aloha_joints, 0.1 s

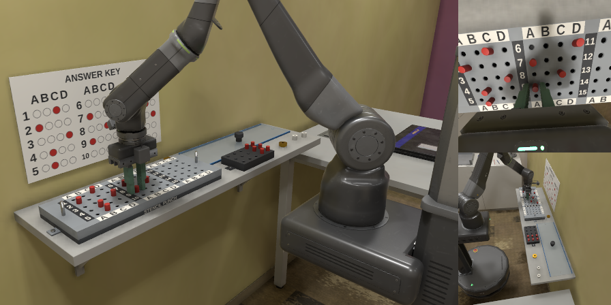R joints -37 47 85 0 48 38, 509 259 47, 0 0 -100, -1 -100 0, 21. Torso joints 487. Base. Camera -270 814 498, 61 -71 -36, -76 -65 1
[-0.648, 0.814, 1.489, -0.001, 0.836, 0.655, 0.20, 0.487, 0.000, 0.000, 0.000]

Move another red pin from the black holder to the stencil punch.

[-0.646, 0.792, 1.483, -0.001, 0.865, 0.654, 0.20, 0.487, 0.000, 0.000, 0.000]
